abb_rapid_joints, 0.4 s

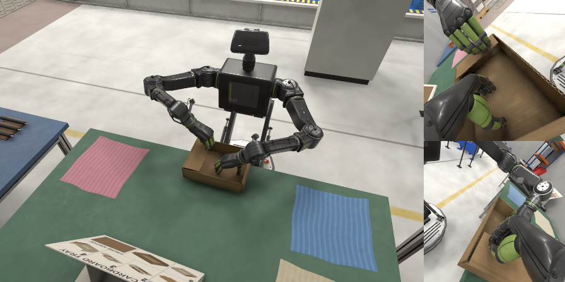R joints 103 44 -88 98 124 -67 -38, 443 -90 87, 0 4 -100, 0 100 4, 0, tips 16 40 120, 21 52 123, 4 56 124, -12 59 121, -28 63 109. L joints 86 29 -77 80 109 -72 -42, 511 44 17, 1 0 -100, 0 100 0, 67, tips 15 -5 124, 21 -87 125, 4 -87 124, -13 -89 122, -27 -90 109. Torso joints 237. Base. Camera 1233 220 1014, -64 -23 -73, -32 95 -2
T_ROB_R: MoveAbsJ [102.7,44.0,-88.4,97.8,123.9,-67.4,-38.4], vmax, fine, tool0;
T_ROB_R: g_MoveTo 0.0;
T_ROB_R: Set_thumb [16.2,39.9,120.5];
T_ROB_R: Set_index [20.6,51.9,123.1];
T_ROB_R: Set_middle [4.2,55.7,123.6];
T_ROB_R: Set_ring [-12.5,59.2,121.3];
T_ROB_R: Set_little [-27.8,63.1,109.4];
T_ROB_L: MoveAbsJ [86.0,29.4,-76.7,80.4,108.6,-71.8,-41.9], vmax, fine, tool0;
T_ROB_L: g_MoveTo 67.3;
T_ROB_L: Set_thumb [14.5,-4.5,124.0];
T_ROB_L: Set_index [20.8,-86.7,124.8];
T_ROB_L: Set_middle [3.7,-87.0,124.4];
T_ROB_L: Set_ring [-12.9,-89.1,121.6];
T_ROB_L: Set_little [-27.0,-89.8,109.0];
Set_torso [236.9];
Set_base [0.0,0.0,0.0];

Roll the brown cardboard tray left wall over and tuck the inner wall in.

T_ROB_R: MoveAbsJ [107.1,37.7,-91.9,94.3,118.8,-75.0,-34.1], vmax, fine, tool0;
T_ROB_R: g_MoveTo 18.1;
T_ROB_R: Set_thumb [14.9,29.4,124.5];
T_ROB_R: Set_index [21.1,64.1,125.4];
T_ROB_R: Set_middle [4.2,62.3,125.2];
T_ROB_R: Set_ring [-12.5,62.7,121.3];
T_ROB_R: Set_little [-27.8,64.5,109.4];
T_ROB_L: MoveAbsJ [84.9,29.4,-77.5,80.4,108.0,-71.4,-42.4], vmax, fine, tool0;
T_ROB_L: g_MoveTo 65.8;
T_ROB_L: Set_thumb [14.8,-6.7,124.3];
T_ROB_L: Set_index [20.9,-87.0,125.6];
T_ROB_L: Set_middle [3.9,-87.4,125.2];
T_ROB_L: Set_ring [-12.9,-88.9,121.6];
T_ROB_L: Set_little [-27.2,-91.1,108.9];
